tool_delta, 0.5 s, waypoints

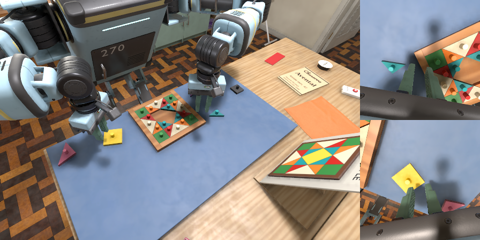R -216 487 336, 0 100 0, -23 0 -97, 22. L 99 493 455, 0 100 -9, -100 0 3, 22. Base. Camera 578, 3 78 63, 100 -4 0

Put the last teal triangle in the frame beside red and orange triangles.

R500500500 L478440501501490494500
